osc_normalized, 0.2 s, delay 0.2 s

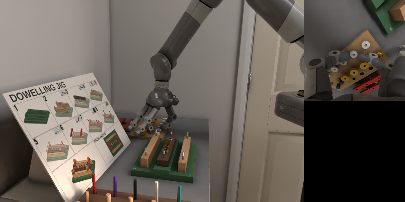R 509 -310 886, 5 2 -100, 93 37 5, 19, tips 0 -22 158, 30 122 159, 0 20 160, -30 123 159. Base. Camera 743 673 1243, -20 -95 -23, -98 20 2

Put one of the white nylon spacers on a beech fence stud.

[0.000, 0.000, 0.000, 0.000, 0.000, 0.000, 0.88, 0.000, -0.008, -0.006, 0.000, 0.000, 0.000, 0.000, 0.003, -0.005, 0.000, -0.006, 0.000, 0.000, 0.000, 0.000]
